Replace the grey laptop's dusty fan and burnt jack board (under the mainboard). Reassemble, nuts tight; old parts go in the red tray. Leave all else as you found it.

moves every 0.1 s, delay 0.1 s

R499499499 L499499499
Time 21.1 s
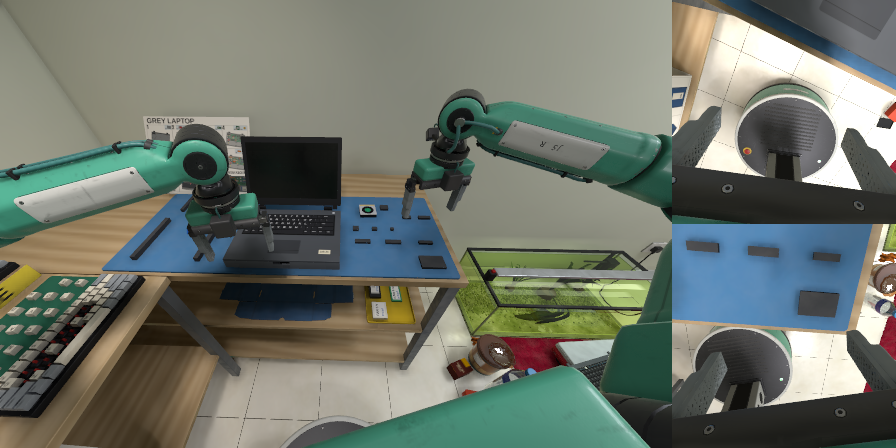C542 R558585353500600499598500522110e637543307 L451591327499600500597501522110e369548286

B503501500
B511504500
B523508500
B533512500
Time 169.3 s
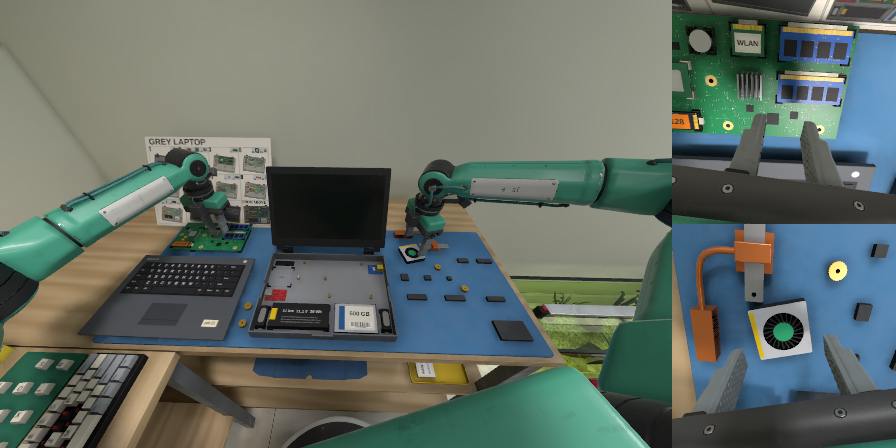C542 R560622361500600500522500402070e634543310 L408619376501600499599499487032e372569289

L487499509
hold
hold
hold
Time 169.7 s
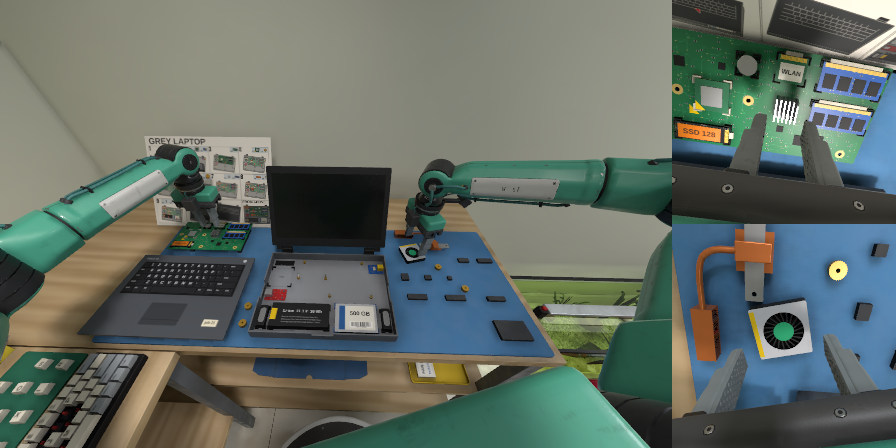C542 R560622361499600500522500402070e635543310 L401618380500600500600500496032e374568291

hold
hold
L500509499
L500518499
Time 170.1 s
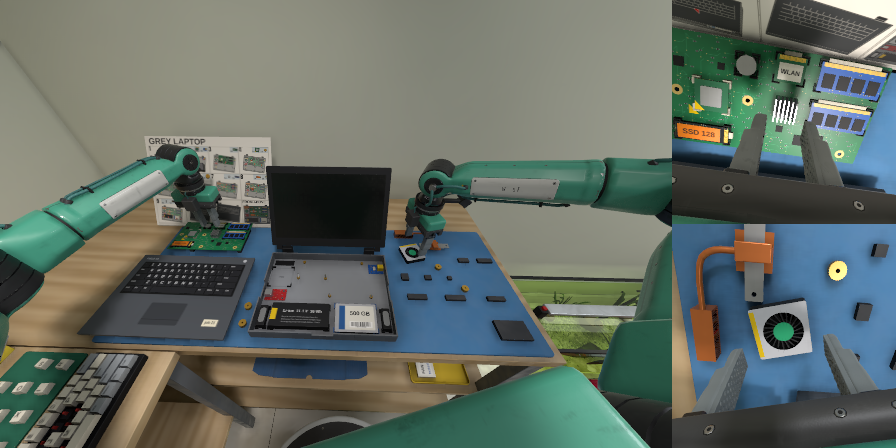C542 R560622361499600500522500402070e635543310 L401619381500600500600500496032e374568291

L500518499
L500514499500499499500
L500511498
L500510498500500500500
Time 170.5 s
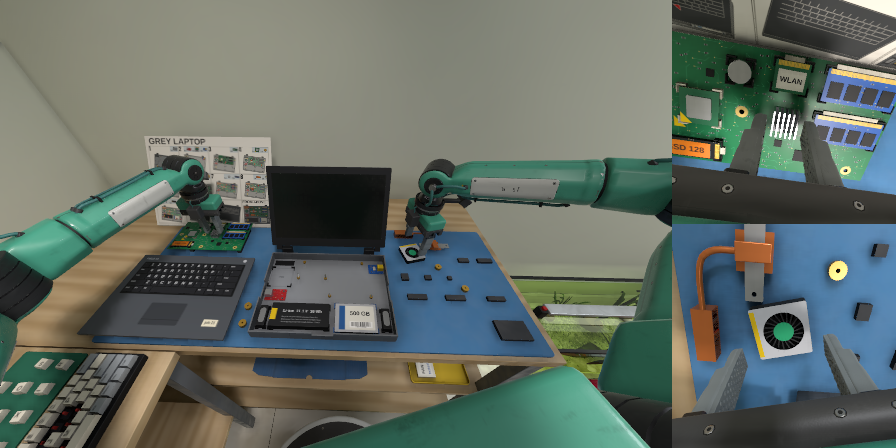C542 R560622361499600500522500402070e635543310 L402626380501600500600499497032e374572291

L500506499
hold
hold
L500499499500500500468
hold
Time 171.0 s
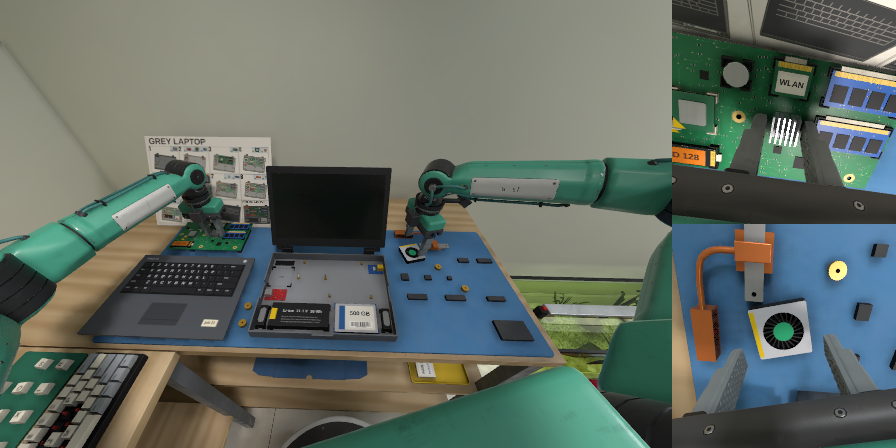C542 R560622361499600500522500402070e635543310 L402629380500600500600500497032e375573291

hold
hold
L499497499
L499489499
L500479498
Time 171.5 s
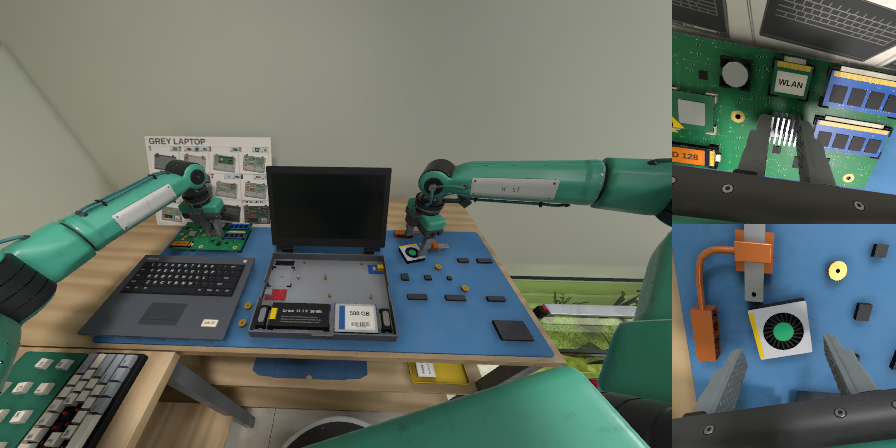C542 R560622361499600500522500402070e635543310 L402629380500600500600500497024e375573291

L502476495
L503478492e496488497
L506485485
L509492476
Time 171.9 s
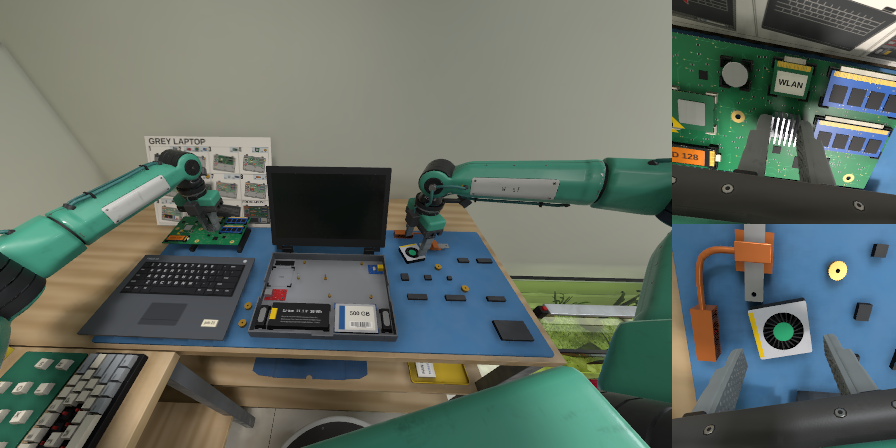C542 R560622361499600500522500402070e635543310 L402620379500600500600500497024e373569290

L514498464
L517498456
L520499452
L521498451e483503479
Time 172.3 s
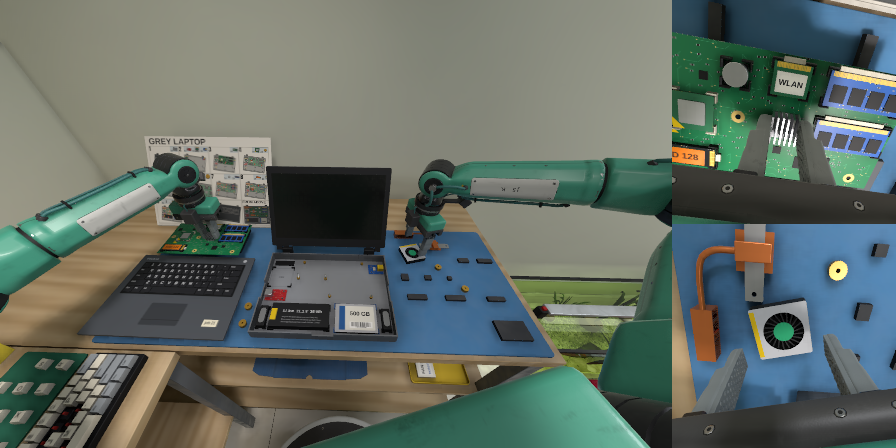C542 R560622361499600500522500402070e635543310 L408619365500600500600500497024e365570282

L524499453e486501482
L528499456e492502489
L536499465e501502501
L544498475
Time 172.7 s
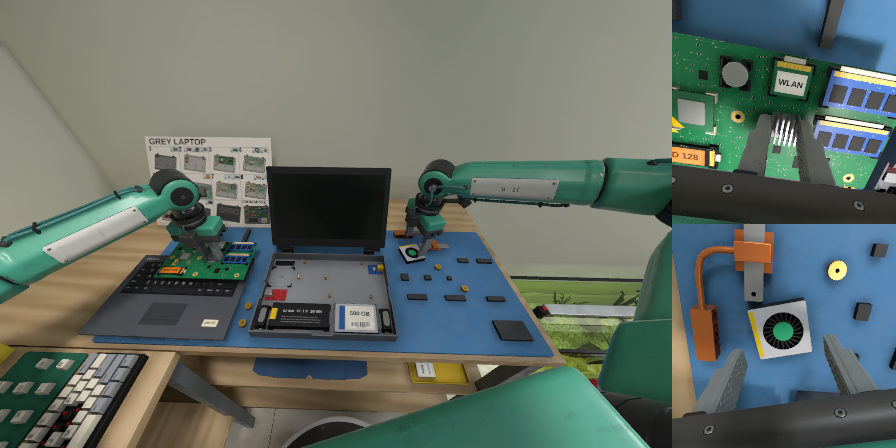C542 R560622361499600500522500402070e635543310 L419619345500600500600500497024e359571274

L550498486
L552499494
L552499499
L552499500
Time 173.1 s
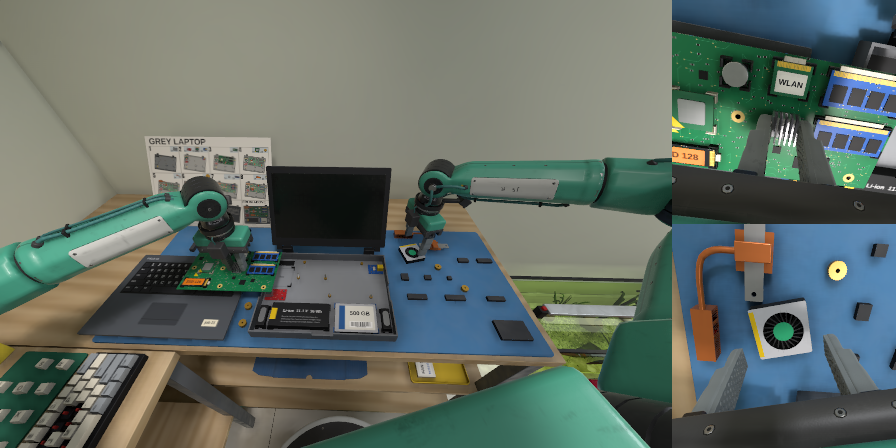C542 R560622361499600500522500402070e634543310 L440619339500600500600500497024e366572283

L551498500e534502530
L551498499e536500529
L551498499e539500528
L552499500e541503526
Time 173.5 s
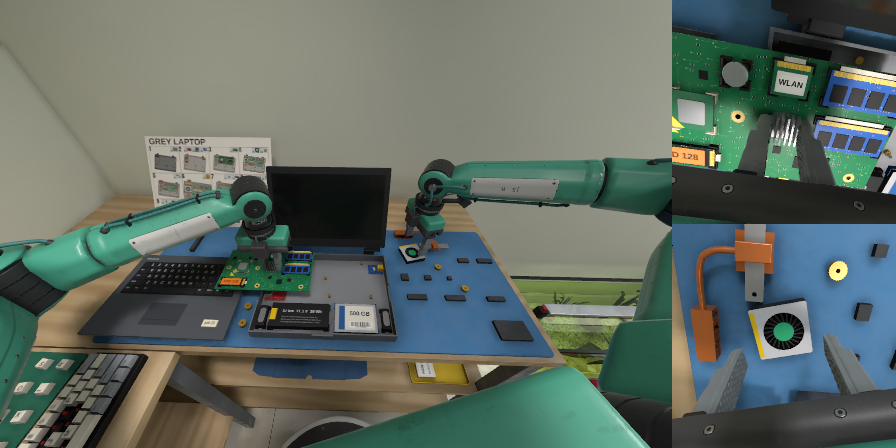C542 R560622361499600500522500402070e634543310 L462619339500600500600500497024e381573296

L551499500e543502524
L551499499e542501521
L550499499e544501519
L548502499e543502516
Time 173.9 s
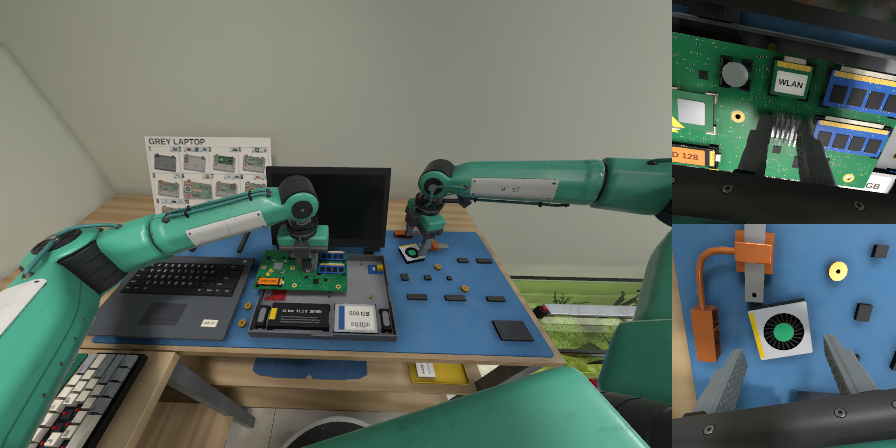C542 R560622361499600500522500402070e634543310 L485619339500600500600500497024e399574306

L538507499e535504511
L526511499
L512507499
hold
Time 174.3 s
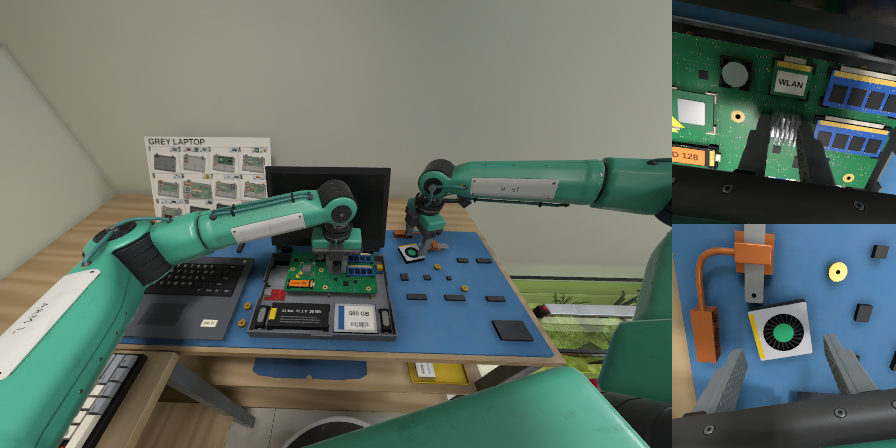C542 R560622361499600500522500402070e634543310 L502622339499600500600501497024e414575311

L499498499
hold
L500500499
L499504499499501499500
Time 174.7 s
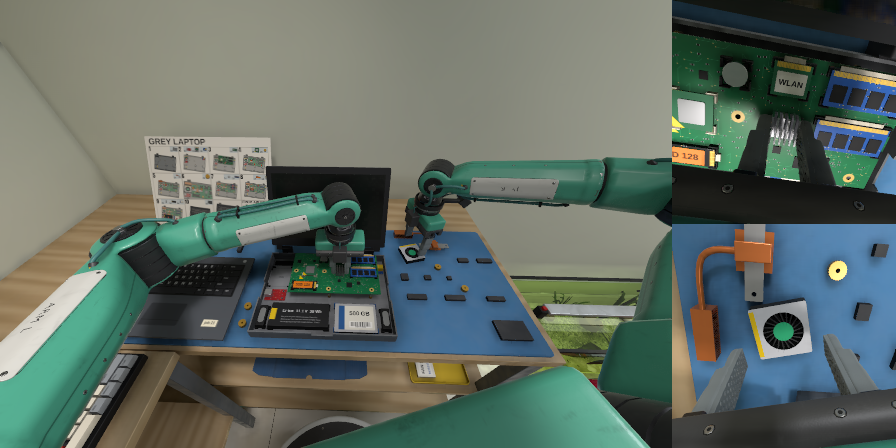C542 R560622361499600500522500403070e634543310 L503623340500600500600500497024e415576312

L498509499
L498511499499501499500
L499510499
L499511500
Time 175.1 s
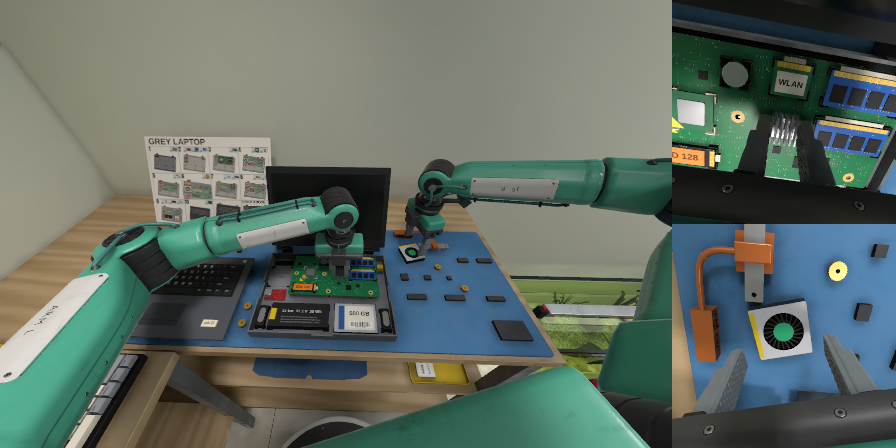C542 R560622361499600500522500402070e634543310 L503626340501600499600499495024e415578311

L499512500
hold
L499501499
hold
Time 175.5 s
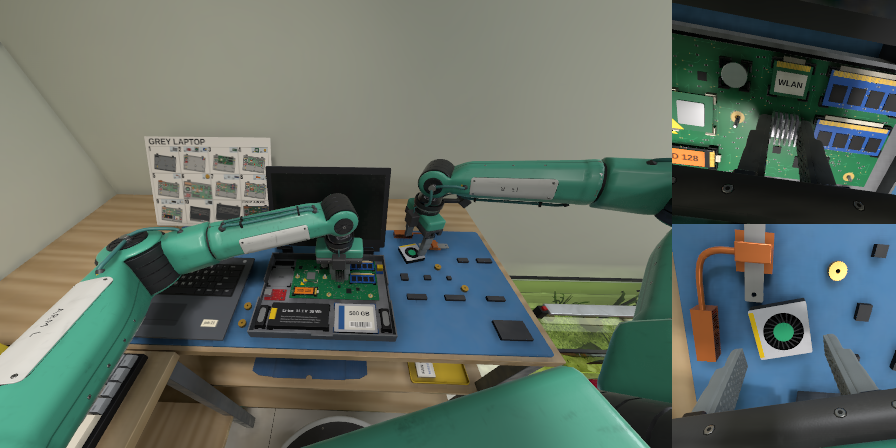C542 R560622361499600500522500402070e634543310 L503630340501600499600499496024e414580311

hold
L499501499499501500510
L499501499499501500507
hold
L499499499500500500500
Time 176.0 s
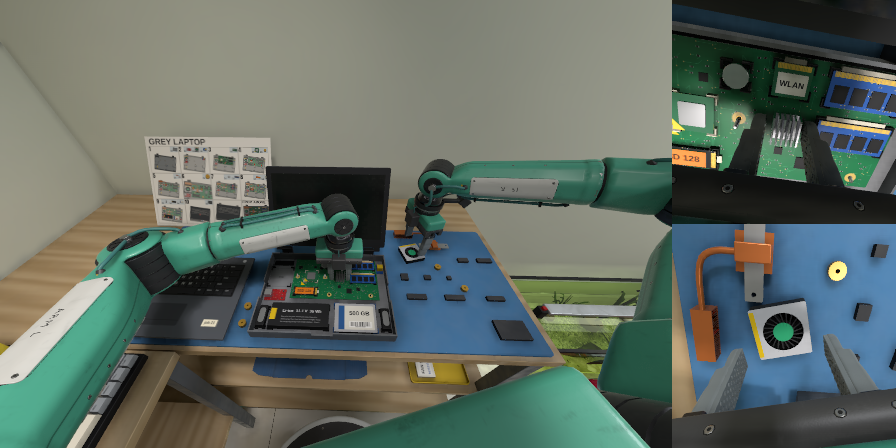C542 R560622361499600500522500402070e634543310 L503631340501600499600499496031e415580311

L499491498
L499479498
L496472498500503500496
L490473496500508500500
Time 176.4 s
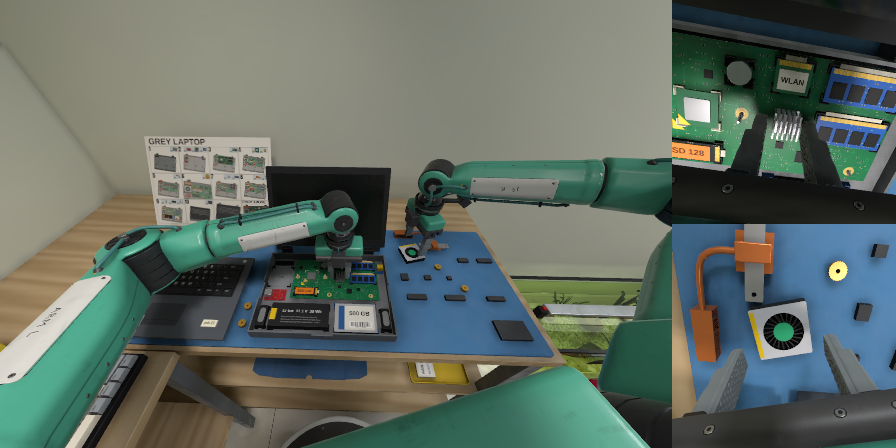C542 R560622361499600500522500402070e634543310 L503627340501600499600499496031e414579311

L480481492500516500500
L469491489501525500500e471491492
L460497485501532500500
L454499483501538500500
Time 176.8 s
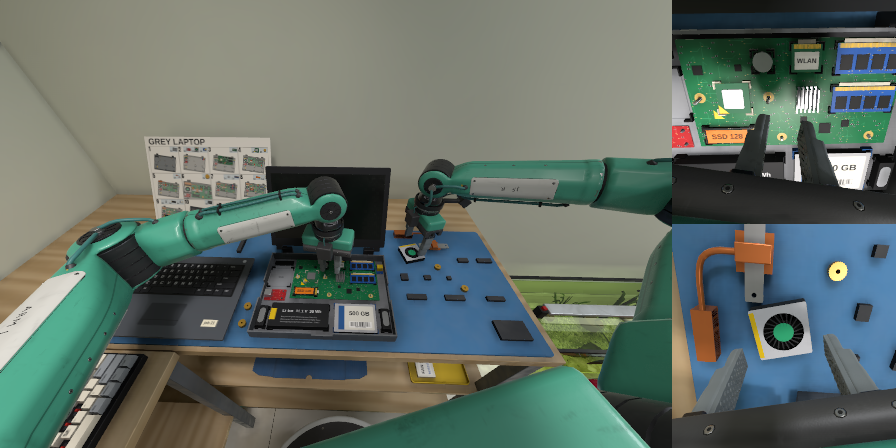C542 R560622361499600500522500402070e634543310 L495619337501600499596499472027e406574309

L451500482501541500500
L450500481501541500500
L450499481500541500500
L450499482500541500500
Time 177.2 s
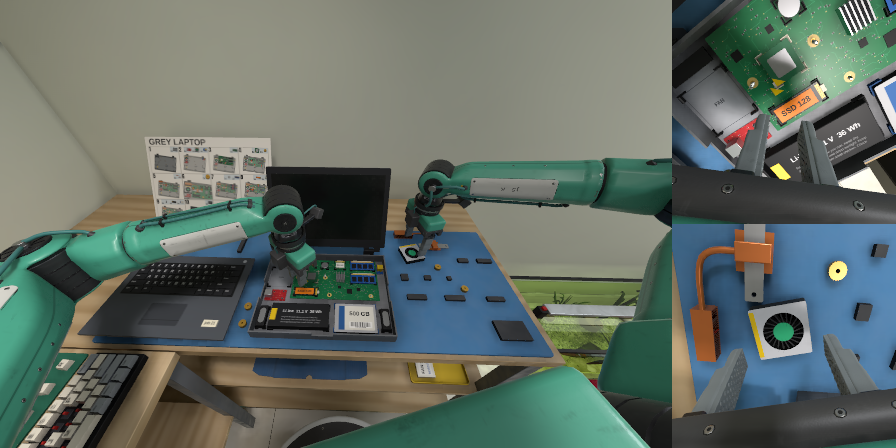C542 R560622361499600500522500402070e634543310 L474619330500600500564500423027e386573300

L451502482501540500500e460496467
L452507482501539500500e461496464
L460513485500529501500
L472518489500513501500
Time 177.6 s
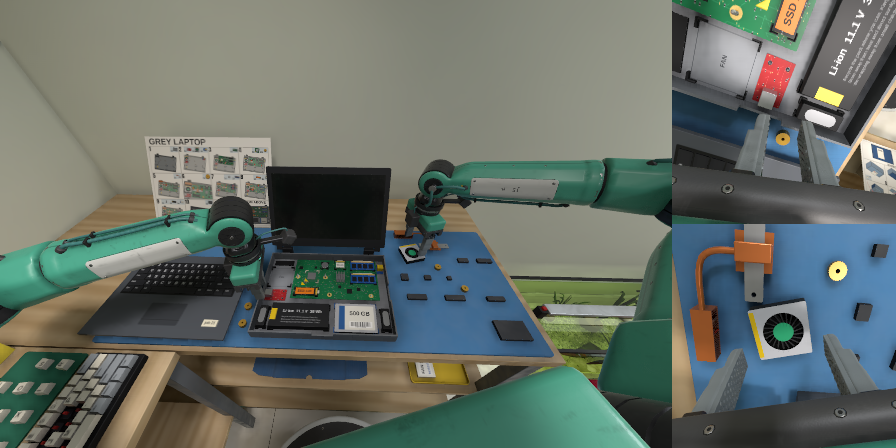C542 R560622361499600500522500402070e634543310 L453620322500600500508500400027e368571285

L485516494500503500500
L494507498
L499501499
hold
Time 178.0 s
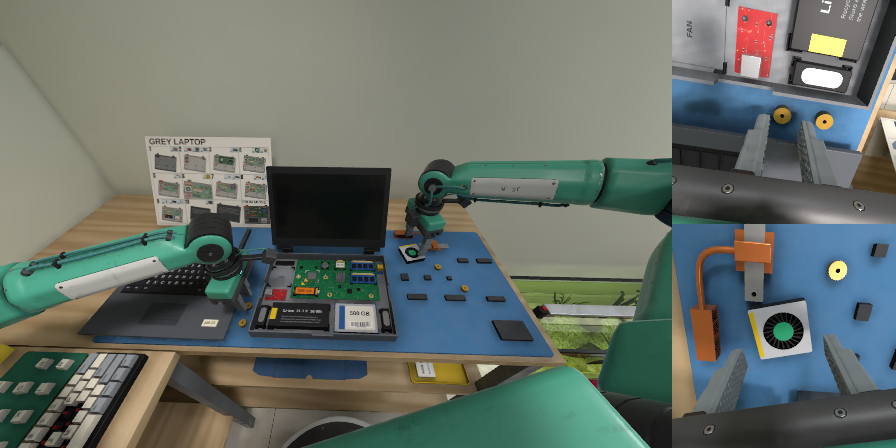C542 R560622361499600500522500402070e635543310 L445626319500600500496500400027e362573278

hold
hold
R500509500501500499500 L485494502
R501519501 L470488505
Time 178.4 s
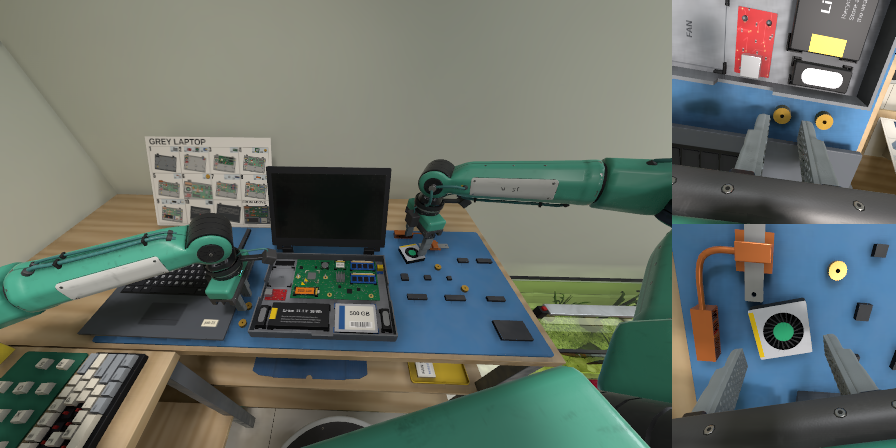C542 R560622361500600500522500402070e634543310 L445626319500600500496500400027e362573278

R500519500 L460485507
R500514500 L456483508
R500511500e495501505 L454481509
R500510499500500500460 L455482509
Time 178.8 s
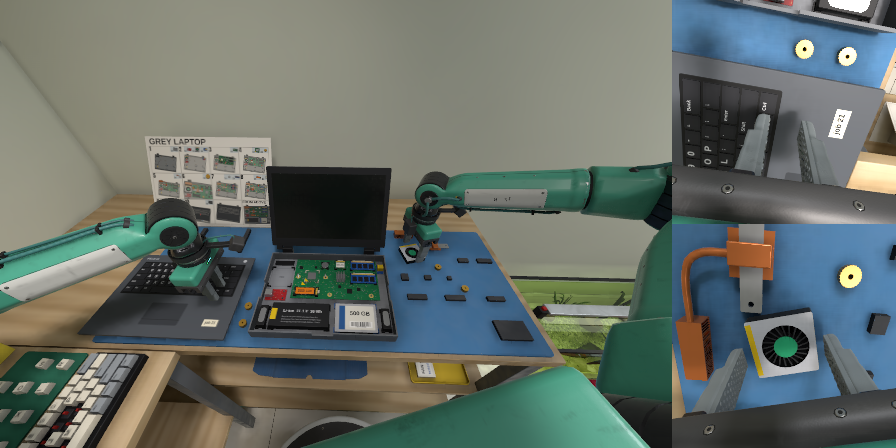C542 R561630362500600500522500402070e634546312 L427619323501600500496500400027e354570267

R500506499500500500460 L463486507e490490482
R500501499500500500460 L473489505
R500500499500500500490 L485494502
R500500499500500500490
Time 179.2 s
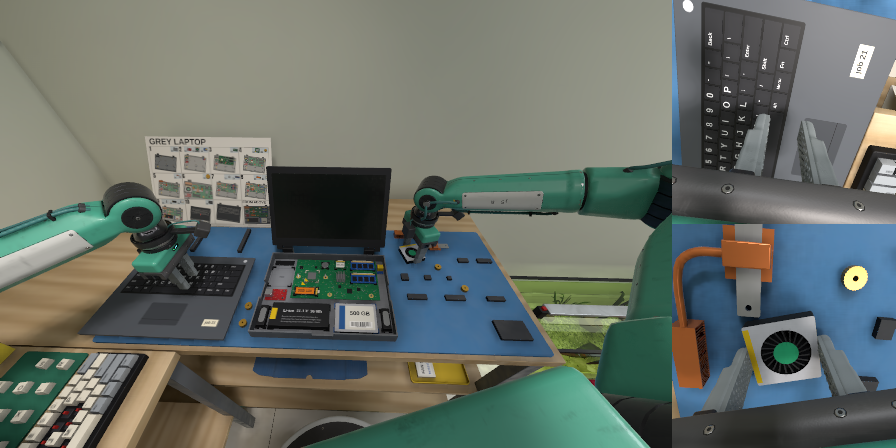C542 R561633362500600500522500403059e633545313 L412614326501600500496500400027e349566259

R500500499501500500490
R500498499
R500489499
R500479499
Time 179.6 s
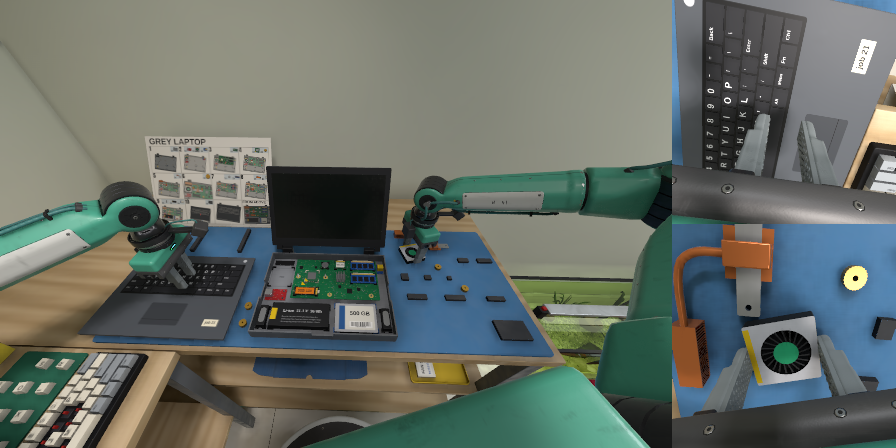C542 R561632361501600501522500403059e633545312 L412614326500600500496500400027e349565258

R498471498
R495470495
R487478489499501500500
R478488482499503500500
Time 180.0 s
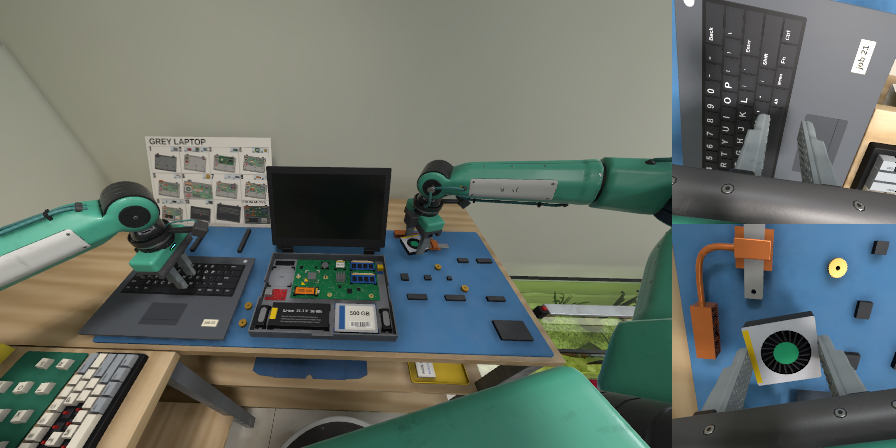C542 R559620360500600501522501402059e634543310 L412614326500600500496500400027e349565258

R469495475500503500500e486490512
R462498470500503500500e480489517
R459499467500504500500e475490520
R458500467500504500500e472492522
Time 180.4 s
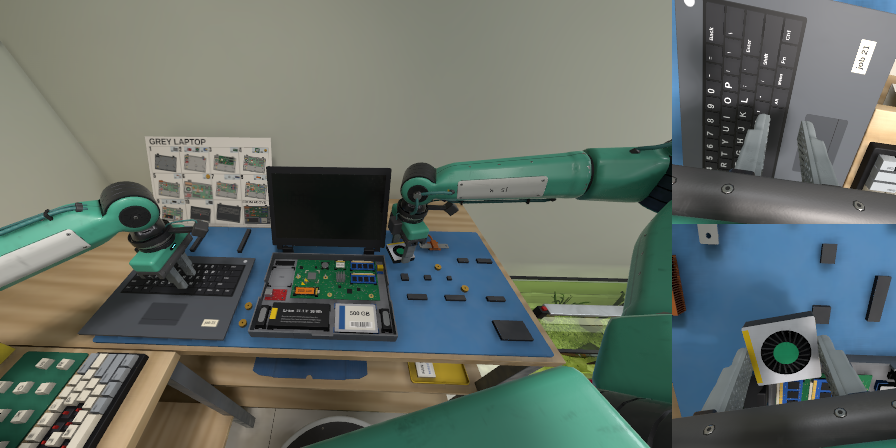C542 R544619349501600500517500401059e629539315 L412614326500600500496500400027e349565258

R457499471500504501500e467492523
R455499475499504501500e461492525
R452499481499504500500e454493527
R450499488500504500500e449495526
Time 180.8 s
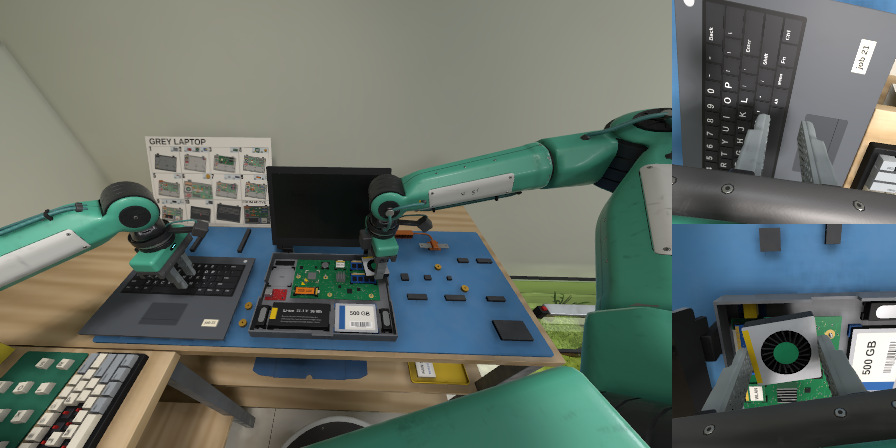C542 R525619338501600500511500401059e614535325 L412614326500600500496500400027e349565258

R449500496500504501500e449495522
R448499501500503501500
R448498503500503501500
R449499503500504501500
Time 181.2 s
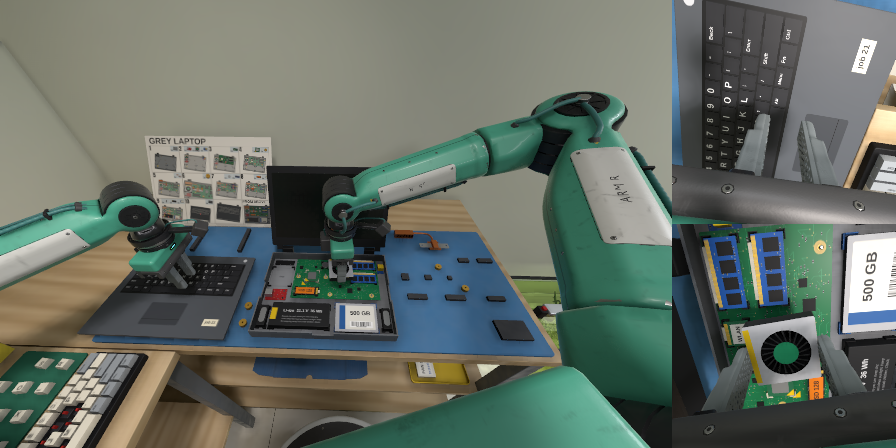C542 R502618337501600500505500400059e592532335 L412614326500600500496500400027e349565258

R449499504501504501500
R449500504501504501500
R449501504500504501500e450504505
R452503504500503501500
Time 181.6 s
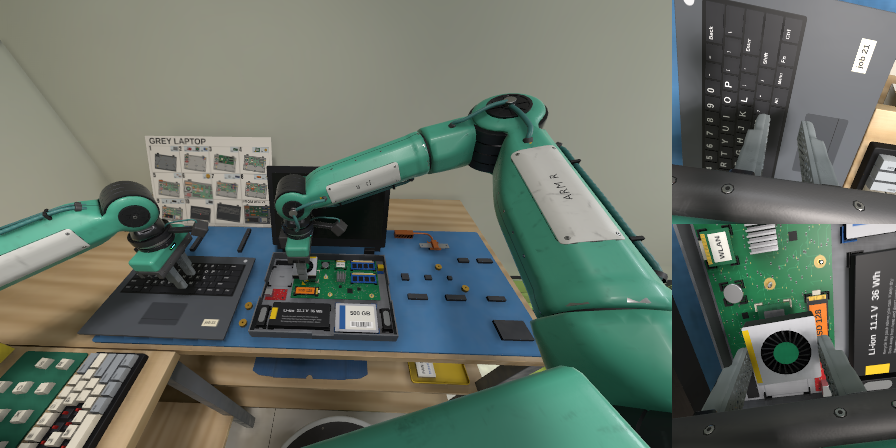C542 R479619339501600500499500400059e570533340 L412614326500600500496500400027e349565258

R463509503
R475514502
R489509502
hold
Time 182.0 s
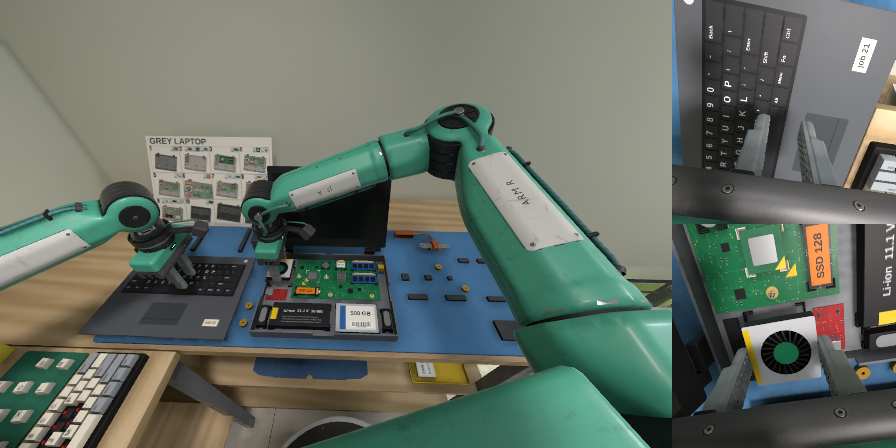C542 R464623340500600499497500400059e553537341 L412614326501600500496500400027e349565258

R502499500
hold
R501499500500501500500
hold
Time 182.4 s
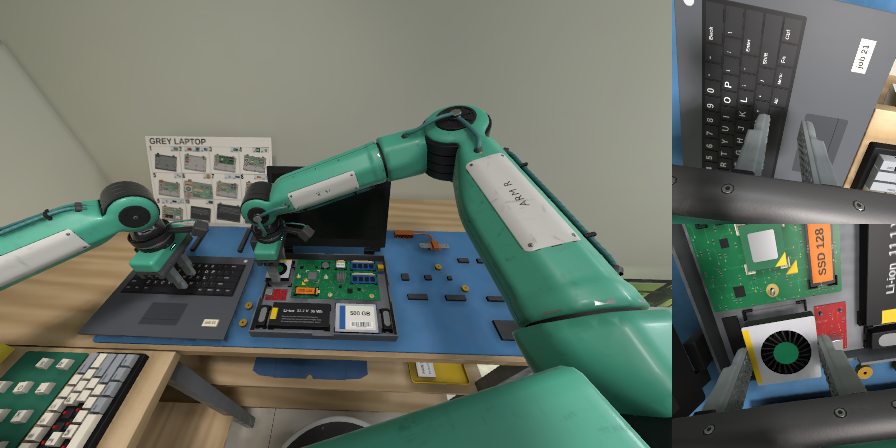C542 R464624340500600500497500400059e552538341 L412614326501600500496500400027e349565258

R501499499 L502499500
hold
hold
hold
R501503501
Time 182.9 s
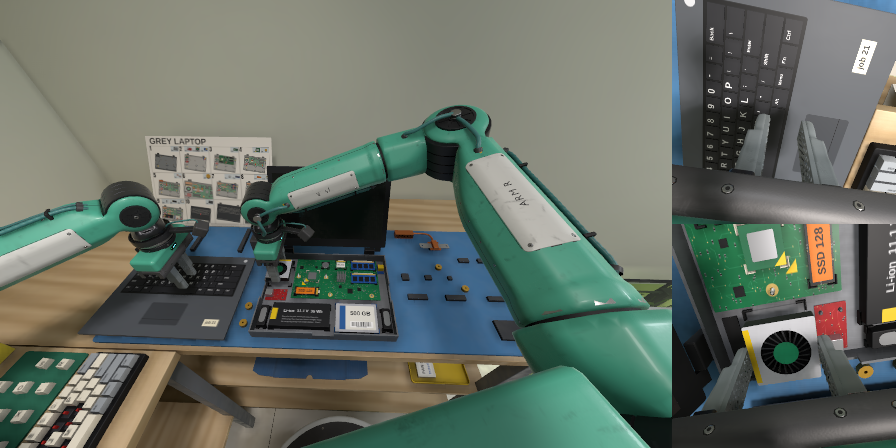C542 R464624340500600500496500400059e552538341 L412614326501600500496500400027e349565258

R502507503
R502509502
R502509501
R501509499
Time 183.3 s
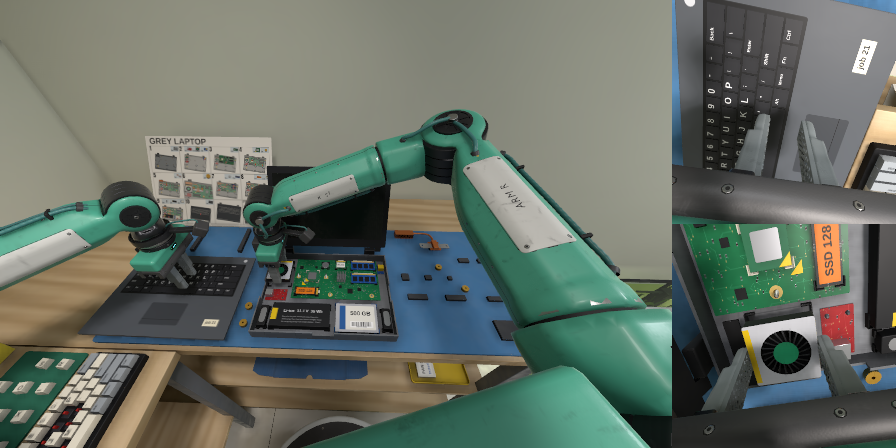C542 R464627341500600500496500400059e552539341 L412614326501600500496500400027e349565258

R501508499
R501508499
R501508500
R501505499
